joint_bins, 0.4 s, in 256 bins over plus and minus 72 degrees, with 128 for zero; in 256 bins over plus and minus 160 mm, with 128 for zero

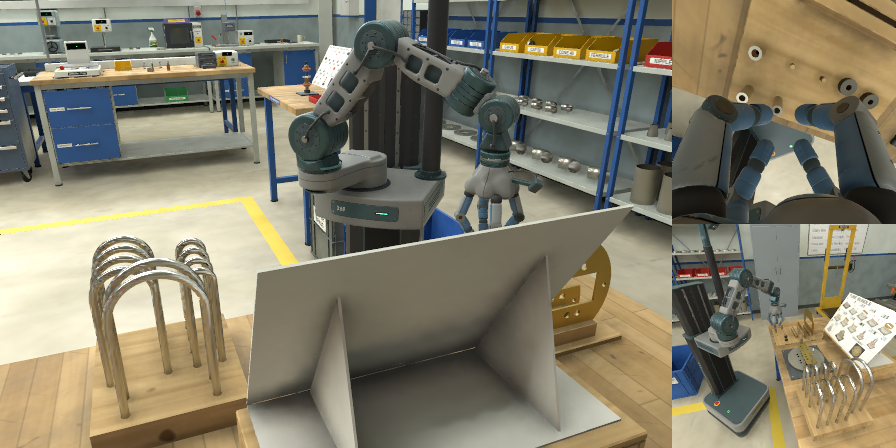R joints 19 -102 30 93 0 57 153, 270 363 94, 0 -1 -100, 33 -94 1, 40, tips 0 -30 157, 29 0 158, 0 29 157, -30 0 157. Torso joints 579. Base. Camera 1393 470 561, -86 -35 -37, -37 93 -2

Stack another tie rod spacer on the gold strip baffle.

126 128 131 127 128 126 130 64 128 128 128 128 128 128 128 128 128 128 128 128 128 128 128 128
